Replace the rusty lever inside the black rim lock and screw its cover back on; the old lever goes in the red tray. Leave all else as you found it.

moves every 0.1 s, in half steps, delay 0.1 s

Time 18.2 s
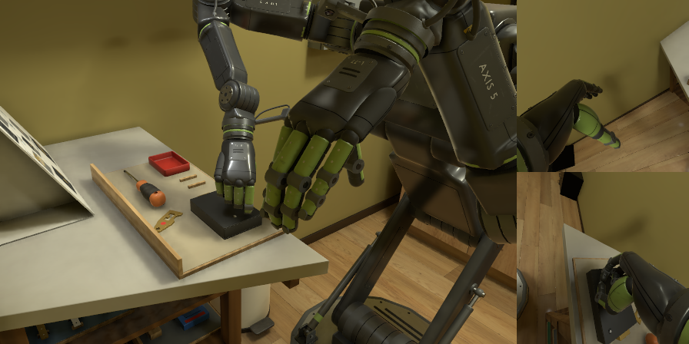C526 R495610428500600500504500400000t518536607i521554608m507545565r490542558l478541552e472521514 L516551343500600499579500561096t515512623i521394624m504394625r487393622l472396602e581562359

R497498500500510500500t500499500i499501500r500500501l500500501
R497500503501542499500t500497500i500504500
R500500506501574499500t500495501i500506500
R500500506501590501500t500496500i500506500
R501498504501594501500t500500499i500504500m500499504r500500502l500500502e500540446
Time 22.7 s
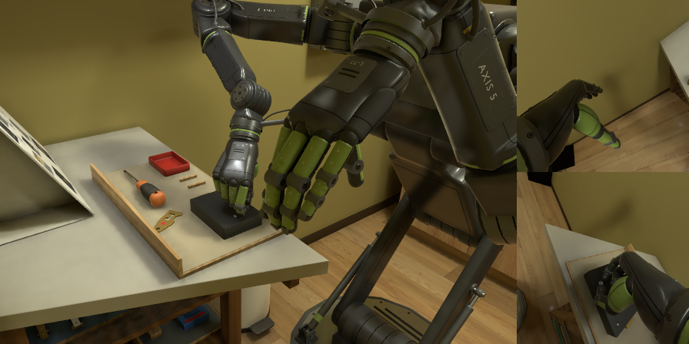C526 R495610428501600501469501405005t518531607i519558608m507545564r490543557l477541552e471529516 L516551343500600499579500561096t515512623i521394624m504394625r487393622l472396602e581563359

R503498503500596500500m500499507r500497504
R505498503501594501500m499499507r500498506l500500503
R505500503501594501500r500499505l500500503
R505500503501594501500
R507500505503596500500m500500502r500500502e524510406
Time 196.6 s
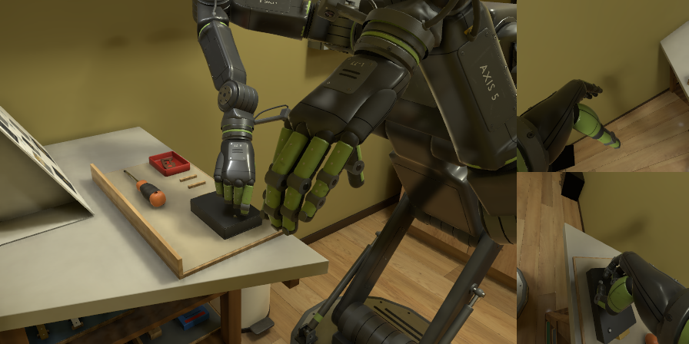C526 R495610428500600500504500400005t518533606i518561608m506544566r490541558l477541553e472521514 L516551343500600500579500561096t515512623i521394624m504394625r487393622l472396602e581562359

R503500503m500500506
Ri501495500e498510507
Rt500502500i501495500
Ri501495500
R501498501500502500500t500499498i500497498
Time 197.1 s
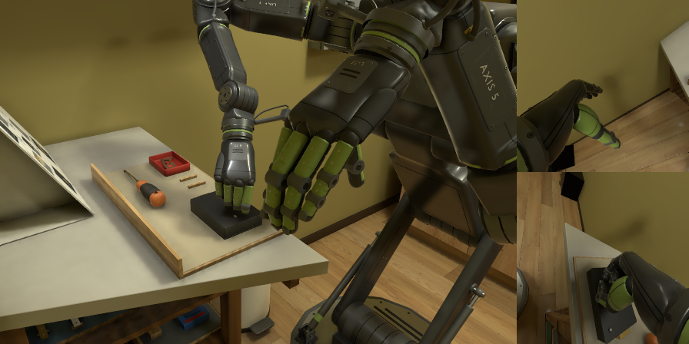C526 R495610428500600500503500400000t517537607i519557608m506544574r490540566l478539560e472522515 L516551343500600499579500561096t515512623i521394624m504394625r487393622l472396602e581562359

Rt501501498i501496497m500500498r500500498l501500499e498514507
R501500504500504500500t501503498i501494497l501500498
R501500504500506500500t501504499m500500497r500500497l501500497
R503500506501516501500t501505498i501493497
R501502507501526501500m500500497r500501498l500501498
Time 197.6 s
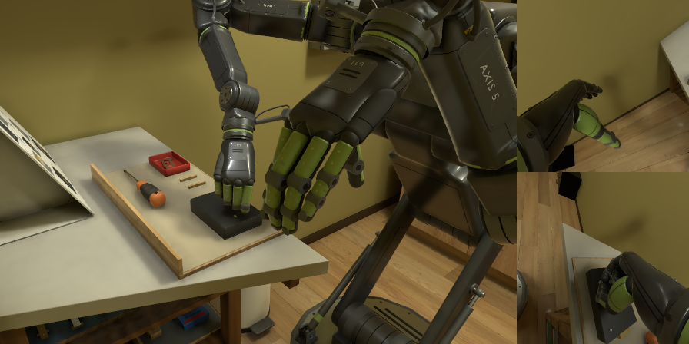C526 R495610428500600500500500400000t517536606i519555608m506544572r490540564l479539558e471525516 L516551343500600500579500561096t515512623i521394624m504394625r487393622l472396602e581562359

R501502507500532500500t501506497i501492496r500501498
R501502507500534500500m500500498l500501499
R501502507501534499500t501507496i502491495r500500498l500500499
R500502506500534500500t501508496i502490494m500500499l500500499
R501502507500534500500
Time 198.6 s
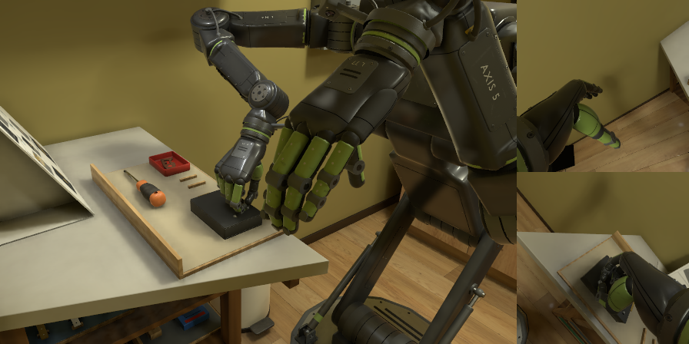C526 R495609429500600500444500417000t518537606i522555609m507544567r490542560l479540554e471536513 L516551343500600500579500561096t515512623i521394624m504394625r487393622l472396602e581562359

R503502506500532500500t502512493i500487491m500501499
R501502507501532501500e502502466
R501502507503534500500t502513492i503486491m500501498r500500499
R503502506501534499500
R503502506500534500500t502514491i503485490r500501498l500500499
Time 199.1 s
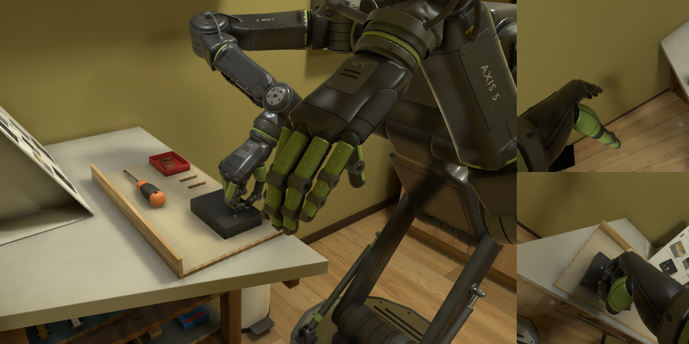C526 R495609429500600500422500437000t517537606i519555608m507545565r490542558l478541553e471538505 L516551343500600500579500561096t515512623i521394624m504394625r487393622l472396602e581562359

R503502506500530500500
R503502506500520500500
R501502504501510501500
hold
Rt503515491i503484490m500500499l501501499
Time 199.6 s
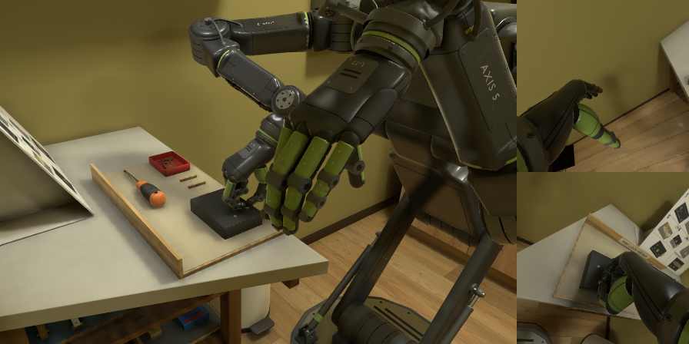C526 R495609429500600500410500456000t517537606i519555608m507545564r490543556l478541552e472540499 L516551343500600500579500561096t515512623i521394624m504394625r487393622l472396602e581562359

hold
hold
R500498503
hold
hold
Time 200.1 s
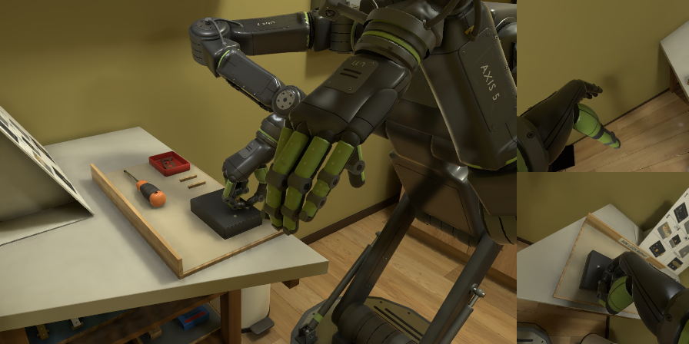C526 R495609429500600500410500456000t518537607i519555608m507545563r490543556l478542551e472540499 L516551343500600500579500561096t515512623i521394624m504394625r487393622l472396602e581562359

hold
R501498501
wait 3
Rt501511493i502489493
Rt501503498i501497498
Rt500499500i499501500
Rt500496500i498503500
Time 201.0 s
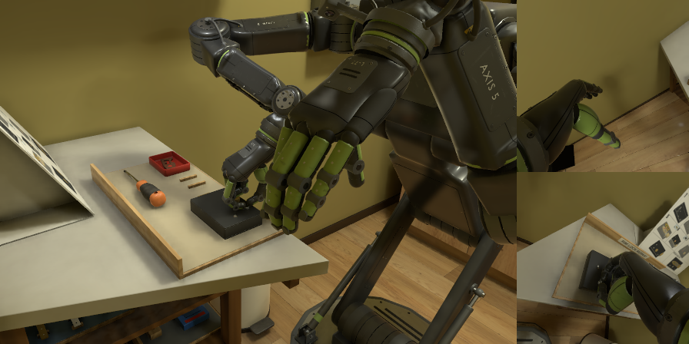C526 R495609429499600500410500456000t518537607i521555609m507545563r490543556l478542551e472540499 L516551343500600499579500561096t515512623i521394624m504394625r487393622l472396602e581562359

Rt500494502i499506500
Rt500497500i499506500m500499503r500499502l500499501
Rm500499506r500500504l501498505
Rm500500506r500499504l500499503
Ri500500499m500500506r500497504l500498505
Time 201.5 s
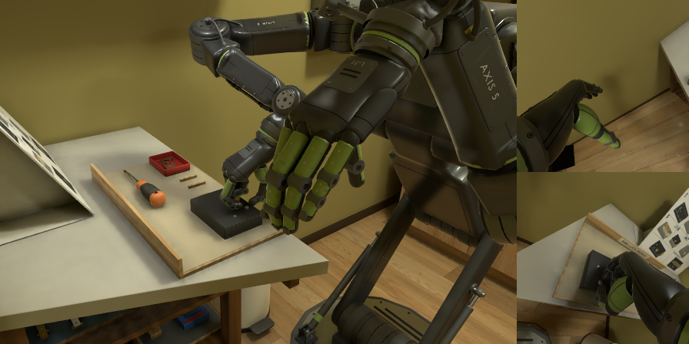C526 R495609429500600500410500456005t518532607i518561609m507544566r490542558l479541553e472540499 L516551343500600499579500561096t515512623i521394624m504394625r487393622l472396602e581562359

Rm500500505r500498504l500499504
Rm500500502r500498504
Rm500500502r500500502
Rr500500502l500500501
R501498501500492500500l500500501
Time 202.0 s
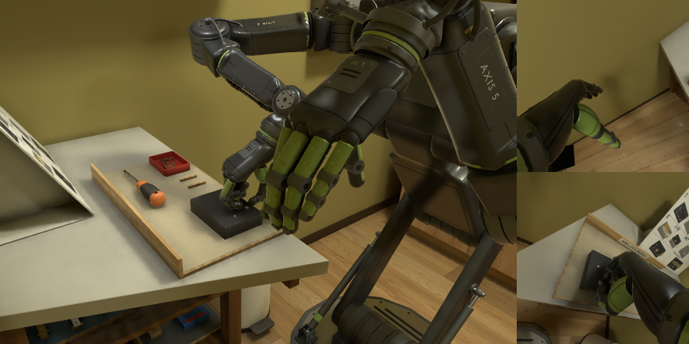C526 R495609429500600500410500456005t518533606i518561608m507544572r490540564l479539558e472540499 L516551343500600499579500561096t515512623i521394624m504394625r487393622l472396602e581562359

R500500503500464500500
R499502501500438500500r500500501
R499502501499426499500
R500498500499424499500
R501496499499424499500
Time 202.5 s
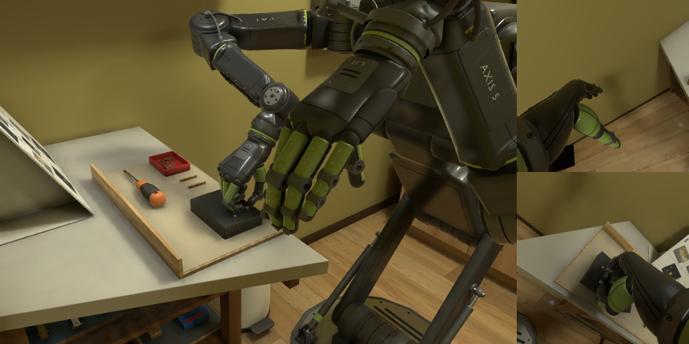C526 R495610429500600501434500425005t518533606i518561607m507544574r490540566l478539559e471536509 L516551343500600500579500561096t515512623i521394624m504394625r487393622l472396602e581562359

R500496497497424500500e502458536
R501498499497424500500
R503496497499432499500
R502496496499460499500
R500496497
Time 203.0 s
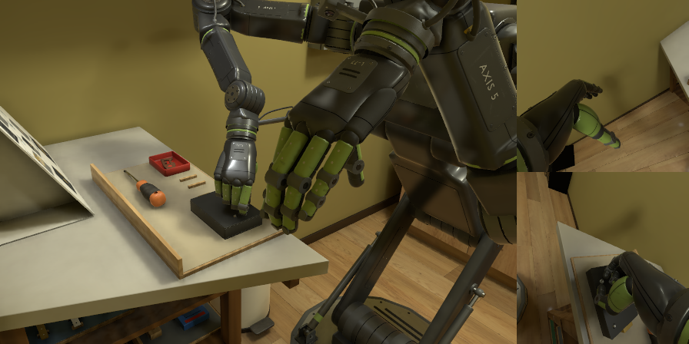C526 R495610429500600501498501400005t518533606i518561608m507544574r490540566l478539559e472525516 L516551343500600499579500561096t515512623i521394624m504394625r487393622l472396602e581562359

R501498501500498500500
hold
hold
R503500503t500505500i501495500
R503502503499500501500
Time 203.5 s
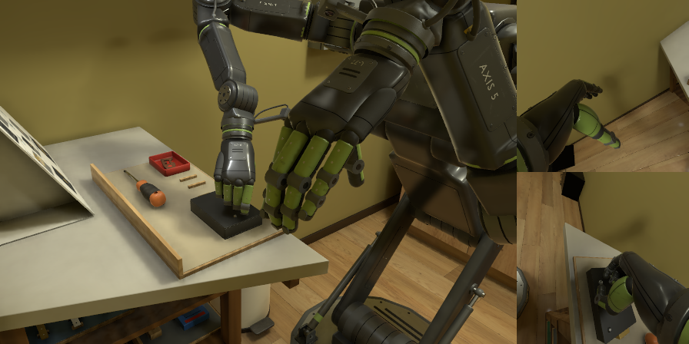C526 R495610429500600500504500400005t518533606i518561608m507544574r490540566l478539559e472523515 L516551343500600499579500561096t515512623i521394624m504394625r487393622l472396602e581562359

Ri500495500
Ri500495500
R501498501500502500500t500499499i500498499
Rt501500498i501497498m500500499r500501498l501500499
R500500503500504500500t501503498i501496498m500500498l501500498
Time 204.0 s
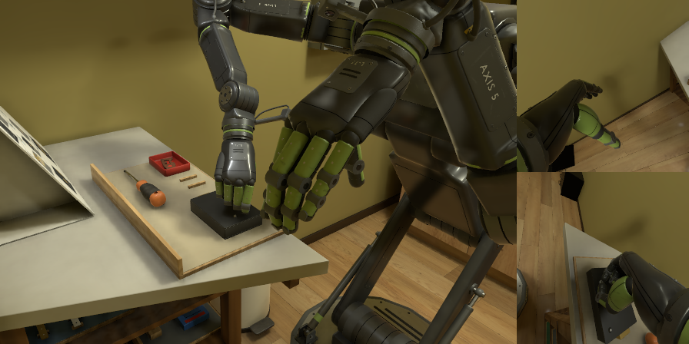C526 R495610428500600500503500400000t517536606i519556608m507544574r490540566l478539559e472524516 L516551343500600499579500561096t515512623i521394624m504394625r487393622l472396602e581562359

R501500504500506500500t500503499r500501498
R501500504500516500500i501495498m500500498r500500498
R501500504500526500500t500503498m500500498l500500499
R501500504500532500500t501504498i501494497m500500498r500500498l500500498
R500500506500534500500i501493497m500500498
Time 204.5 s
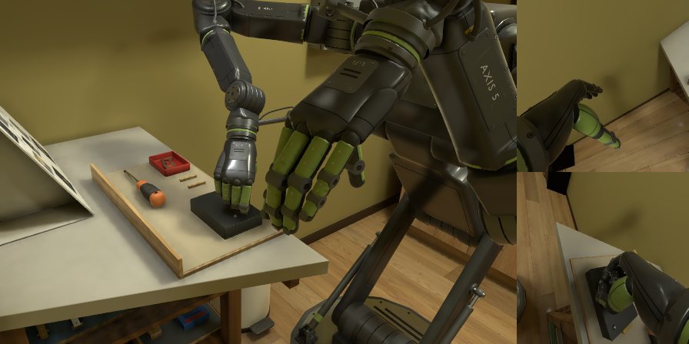C526 R495610428500600499488499401000t517537606i519556608m507544570r491540563l479540557e471527517 L516551343500600500579500561096t515512623i521394624m504394625r487393622l472396602e581562359

R500500506500532500500t501505497i501493496r499501498
R500500506500532500500t501506497i501492496m500500498l500501499
R501500507500534500500
R501500507500534500500t501507496i501491495r500500499
R503500506501532499500t501508496m500500499r500500499l500500499
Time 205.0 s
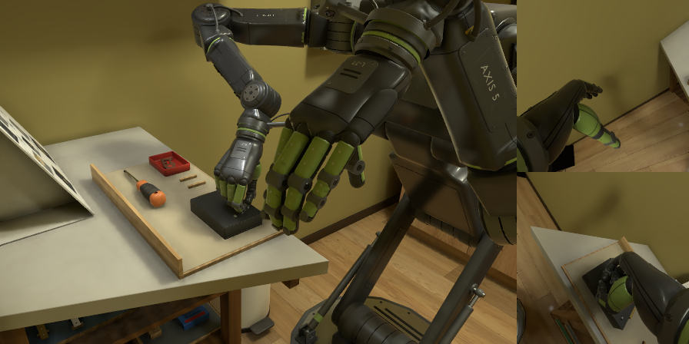C526 R495610429500600499458499409000t518537606i519556608m507544568r490541561l478541555e471534517 L516551343500600500579500561096t515512623i521394624m504394625r487393622l472396602e581562359

R503502506503532500500t501508495i502490494r500501498
R503502506501534501500
R503502506500534500500t501510495i501489494m500500499l501500499
R505502503500532500500
R505502503501532499500t502511494i497488493m500500498r500500499l500501499
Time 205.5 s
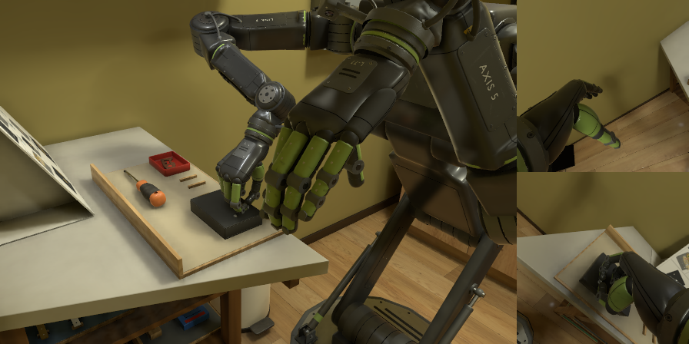C526 R495610429500600499432499426000t518537606i524555608m507544567r490542559l478540554e471538511 L516551343500600499579500561096t515512623i521394624m504394625r487393622l472396602e581562359

R504502504501532499500
R504502504500532500500t503512493i499487492m500501498r500501499l500501499
R503502506500532500500
R503502506501530499500t503514492r500501499
R504502504503520500500
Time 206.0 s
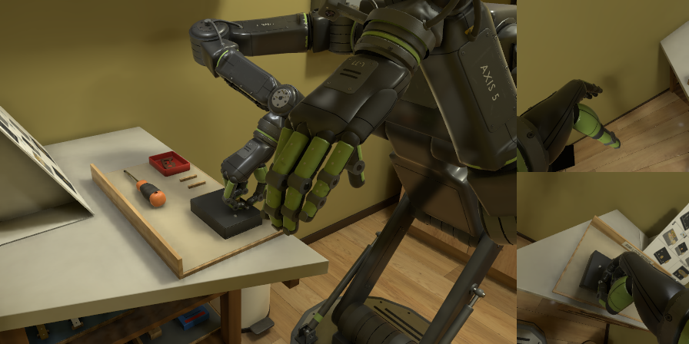C526 R495610429500600499414499450000t518537606i519555608m507545564r490543558l478542552e472541503 L516551343500600500579500561096t515512623i521394624m504394625r487393622l472396602e581562359

R503502503501510501500
hold
hold
R501498501500500500500t502514491i503486491m500500499r500500499l500500499
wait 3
Rt502512492i502488493
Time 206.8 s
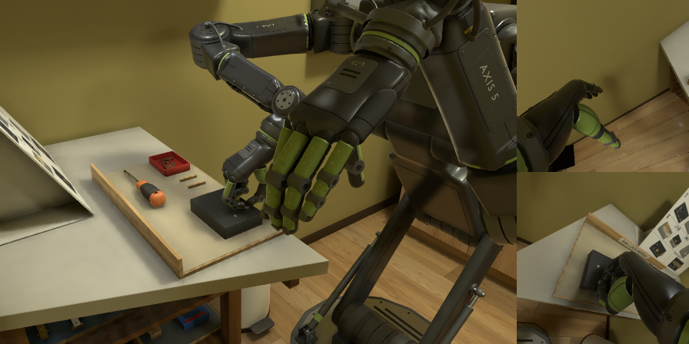C526 R495610429499600500410499456000t518537606i519555608m507545563r490543556l478542551e472542500 L516551343500600500579500561096t515512623i521394624m504394625r487393622l472396602e581562359

Rt501505497i501495497
Rt500499500i499500500
Rt499497500i499503500
Rt500495500i499505500
Rt500497500i500505500m500500501r500500501
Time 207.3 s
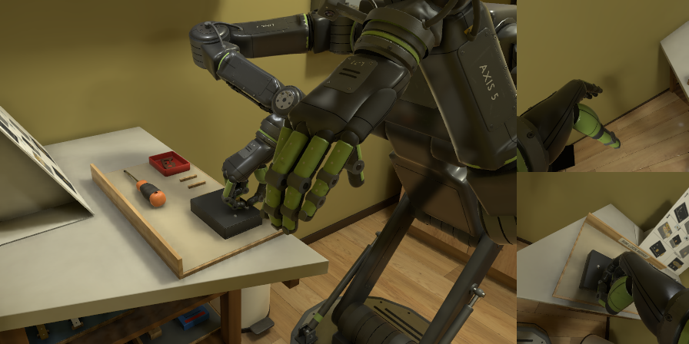C526 R495610429499600500410499456000t518536606i519555608m507545563r490543556l478542551e472542500 L516551343500600499579500561096t515512623i521394624m504394625r487393622l472396602e581562359

Rm500499505r500498504l500500503
Ri500501500m500500506r500499503l501498505
Rm499500506r500497504l500499503
Rm499500506r500498504l501498504
Rm500499505
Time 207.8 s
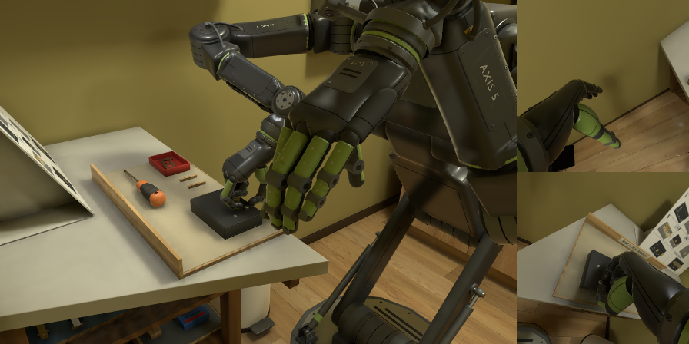C526 R495610429500600500410499456004t518533606i518560608m507544569r490541560l478540555e472542500 L516551343500600499579500561096t515512623i521394624m504394625r487393622l472396602e581562359

Rl501499503
Rr500500502
R501498501500498500500l500500502
R501500501500474500500
R499500501500444500500r500501501
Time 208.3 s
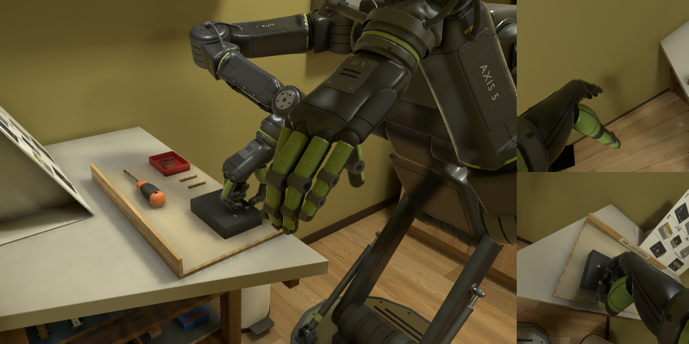C526 R496610429500600500412499453004t518533606i518560608m507543574r490539565l479539559e472542500 L516551343500600500579500561096t515512623i521394624m504394625r487393622l472396602e581562359

R499500501500428500500r500501501
R500498500499426499500
R501498499499424499500i499501500
R500498497499424501500e499464541
R503498497499424499500
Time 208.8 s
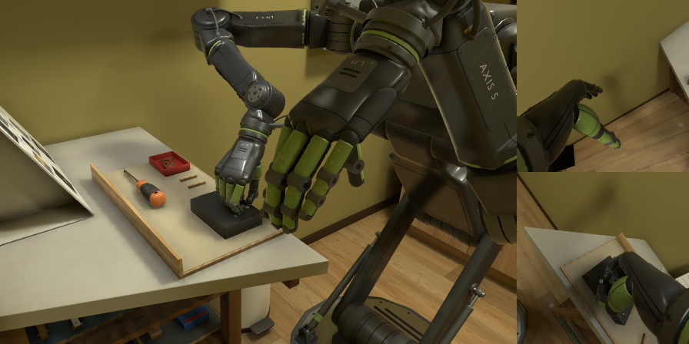C526 R495610429500600500461500408004t518533606i518561607m507543574r490540566l478539560e471536515 L516551343500600499579500561096t515512623i521394624m504394625r487393622l472396602e581562359

R503498497499426499500
R500496497497450500500e502454493
hold
hold
hold
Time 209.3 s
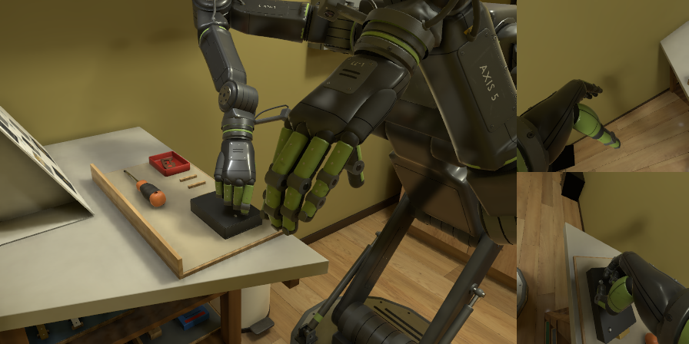C526 R495610429500600500504500400004t518533606i518561608m507543574r490540566l478539560e472525517 L516551343500600499579500561096t515512623i521394624m504394625r487393622l472396602e581562359

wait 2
Rt500505500i501495500
R503500500
R503500500500498500500
Ri500495500
R503498500500502500500t500499499i500497499
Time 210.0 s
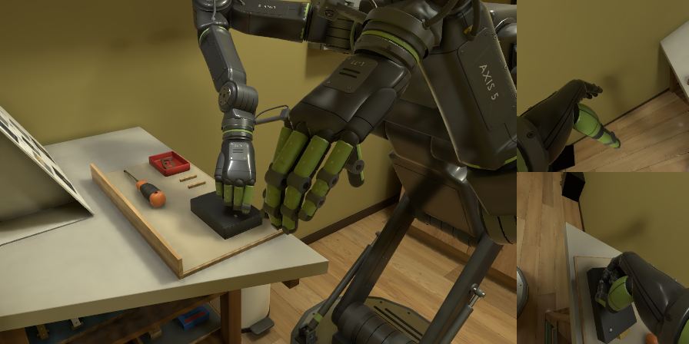C526 R495610429500600500504500400000t518537606i519557608m507543574r490540566l478539560e471525517 L516551343500600499579500561096t515512623i521394624m504394625r487393622l472396602e581562359

Rt500500498i500497498m500500498r500500499l500500498
R501500501500502500500t500503498i501496498r500500498
R501500501500506500500m500500497r500500497l501500498
R501500504501516501500l501501498
R501500504501526501500t501505498i501496498m500500498r500501498
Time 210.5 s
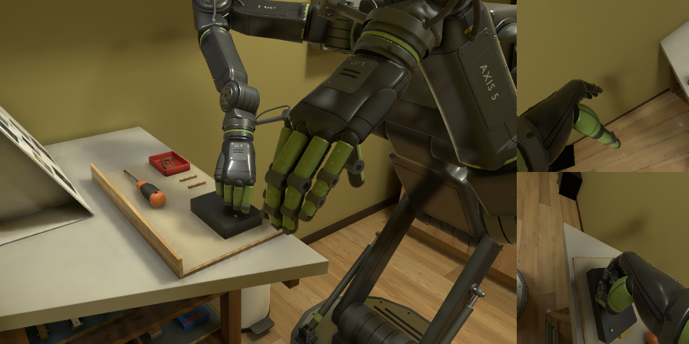C526 R495610428500600500500500400000t518536606i519555608m507544571r490540563l479539558e471526517 L516551343500600499579500561096t515512623i521394624m504394625r487393622l472396602e581562359

R501500504501532499500i501495498m500500498l500501498
R501500504500534500500t501506497i501494497r500501498
R501500504500534500500m500500498
R501500504500532500500t502507497i501493497l500500499
R501500504500532500500i501492496r500500499
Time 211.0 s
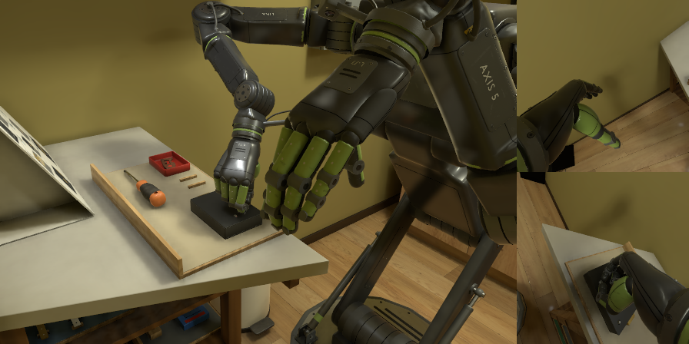C526 R495610429500600500470500404000t517537606i519555608m507544568r490541561l479540555e471533518 L516551343500600500579500561096t515512623i521394624m504394625r487393622l472396602e581562359

R501500504500532500500t502508496m500500499l500500499
R501502504500534500500
R503502506501534501500t502510495i501491495m500501498r499501499l500500499
R503502506501532501500
R503502503500532500500t502510494i502490494r500501498l500501499
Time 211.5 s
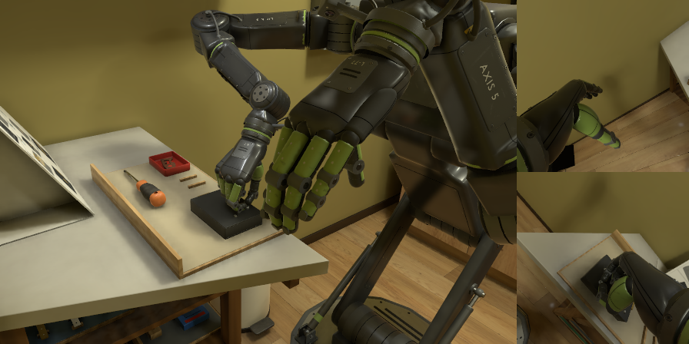C526 R495610429500600500443500418000t517537606i519555608m507544567r490542560l478540554e471537514 L516551343500600499579500561096t515512623i521394624m504394625r487393622l472396602e581562359

R503502503501532499500
R504502504501532499500t503512493i502489493m500500499l500500499
R504502504500532500500
R504502504501532501500t503513493i502488493m500500498r500500499l501500499
R507502502503532500500t503514492i500487492
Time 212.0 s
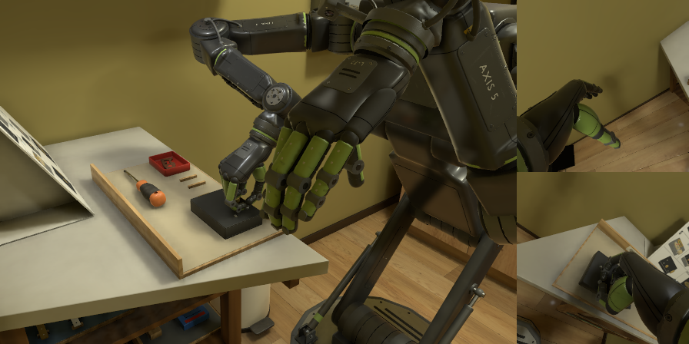C526 R495610429500600499421500439000t518537606i522555608m507545565r490542558l478541553e471541507 L516551343500600499579500561096t515512623i521394624m504394625r487393622l472396602e581562359

R504502502501530499500
R504502502500520500500t504514491m500500499r499501499l500501499
R504502502500510500500
hold
hold
